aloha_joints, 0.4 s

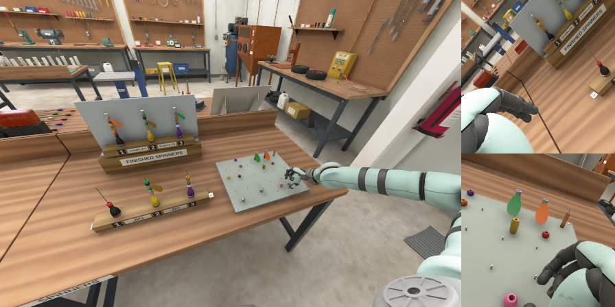R joints 30 95 -54 102 70 -16 70, 481 -445 27, 14 40 -91, 94 -34 0, 14, tips 14 21 91, 14 59 92, 5 36 62. L joints -35 84 80 132 130 -105 64, 308 400 318, 0 0 -100, -100 0 0, 81, tips 13 10 103, 18 -89 104, 3 -90 105. Torso joints 227. Base. Head -20 32. Camera 152 -31 550, 72 -29 -63, -34 -94 5
[-0.616, 1.464, 1.401, 2.309, 2.277, -1.826, 1.121, 1.00, 0.013, 0.010, 0.103, 0.018, -0.089, 0.104, 0.003, -0.090, 0.105, 0.520, 1.653, -0.938, 1.772, 1.221, -0.282, 1.222, 0.17, 0.014, 0.021, 0.091, 0.014, 0.059, 0.092, 0.005, 0.036, 0.062, 0.227, 0.000, 0.000, 0.000, -0.352, 0.551]

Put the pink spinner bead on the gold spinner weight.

[-0.617, 1.465, 1.400, 2.309, 2.276, -1.826, 1.122, 1.00, 0.013, 0.010, 0.103, 0.018, -0.089, 0.104, 0.003, -0.090, 0.105, 0.497, 1.606, -0.896, 1.774, 1.126, -0.328, 1.314, 0.18, 0.014, 0.020, 0.091, 0.014, 0.058, 0.092, 0.005, 0.036, 0.062, 0.227, 0.000, 0.000, 0.000, -0.352, 0.551]
